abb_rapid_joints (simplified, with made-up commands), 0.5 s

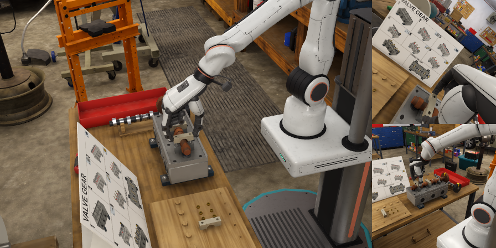R joints -11 -12 128 -23 33 13, 540 89 171, 0 -1 -100, 100 0 0, 37, tips 21 25 177, 21 106 178, 9 62 98, -14 57 88, -30 57 79. Torso joints 472. Base. Camera 758 1172 958, -17 -81 -56, -97 24 -5
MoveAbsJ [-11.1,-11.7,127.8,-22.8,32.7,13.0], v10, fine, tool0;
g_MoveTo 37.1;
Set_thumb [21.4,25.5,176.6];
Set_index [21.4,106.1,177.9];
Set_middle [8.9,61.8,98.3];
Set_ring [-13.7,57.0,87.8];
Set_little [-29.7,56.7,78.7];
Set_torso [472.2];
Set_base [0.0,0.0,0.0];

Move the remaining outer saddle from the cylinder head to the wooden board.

MoveAbsJ [-23.7,-10.0,121.0,-35.0,43.0,27.2], v200, fine, tool0;
g_MoveTo 22.3;
Set_thumb [22.3,41.9,173.8];
Set_index [23.2,89.6,175.0];
Set_middle [8.9,61.8,90.5];
Set_ring [-14.6,58.6,80.2];
Set_little [-30.2,58.6,72.8];
